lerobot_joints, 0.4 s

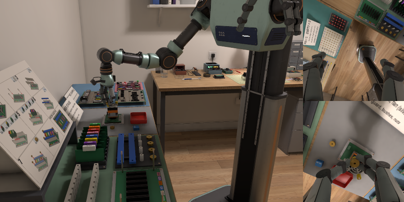R joints 32 16 69 13 -102 73, 575 -361 108, 0 0 -100, 20 -98 0, 10, tips 0 -14 145, 12 14 146, -12 14 146. L joints -2 146 113 -36 69 -77, 411 363 495, 0 0 -100, 0 -100 0, 126, tips 0 75 145, 12 -74 147, -12 -74 147. Torso joints 806. Base. Camera 948 782 526, -45 -83 -33, -88 48 0
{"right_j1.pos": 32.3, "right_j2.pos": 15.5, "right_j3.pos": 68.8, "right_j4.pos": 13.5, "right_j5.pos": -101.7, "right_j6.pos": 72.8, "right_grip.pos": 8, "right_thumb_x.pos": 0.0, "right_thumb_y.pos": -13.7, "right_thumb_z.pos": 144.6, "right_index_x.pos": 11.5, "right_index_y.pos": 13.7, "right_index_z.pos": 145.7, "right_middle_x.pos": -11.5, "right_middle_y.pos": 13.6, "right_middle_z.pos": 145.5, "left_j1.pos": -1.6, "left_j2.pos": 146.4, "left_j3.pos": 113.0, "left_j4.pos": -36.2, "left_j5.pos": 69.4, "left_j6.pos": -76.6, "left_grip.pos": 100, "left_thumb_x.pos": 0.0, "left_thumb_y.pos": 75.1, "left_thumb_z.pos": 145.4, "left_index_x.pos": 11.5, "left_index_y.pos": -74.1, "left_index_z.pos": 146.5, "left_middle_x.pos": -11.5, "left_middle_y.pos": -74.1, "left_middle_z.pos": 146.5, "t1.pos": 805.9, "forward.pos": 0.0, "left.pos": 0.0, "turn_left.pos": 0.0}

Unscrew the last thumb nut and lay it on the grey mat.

{"right_j1.pos": 32.1, "right_j2.pos": 16.0, "right_j3.pos": 69.0, "right_j4.pos": 14.2, "right_j5.pos": -101.8, "right_j6.pos": 18.1, "right_grip.pos": 0, "right_thumb_x.pos": 0.0, "right_thumb_y.pos": 12.3, "right_thumb_z.pos": 130.6, "right_index_x.pos": 11.5, "right_index_y.pos": -5.7, "right_index_z.pos": 136.8, "right_middle_x.pos": -11.5, "right_middle_y.pos": -5.2, "right_middle_z.pos": 136.9, "left_j1.pos": -1.7, "left_j2.pos": 146.4, "left_j3.pos": 113.0, "left_j4.pos": -36.2, "left_j5.pos": 69.3, "left_j6.pos": -76.7, "left_grip.pos": 100, "left_thumb_x.pos": 0.0, "left_thumb_y.pos": 75.1, "left_thumb_z.pos": 145.4, "left_index_x.pos": 11.5, "left_index_y.pos": -74.1, "left_index_z.pos": 146.5, "left_middle_x.pos": -11.5, "left_middle_y.pos": -74.1, "left_middle_z.pos": 146.5, "t1.pos": 805.9, "forward.pos": 0.0, "left.pos": -0.1, "turn_left.pos": 0.0}
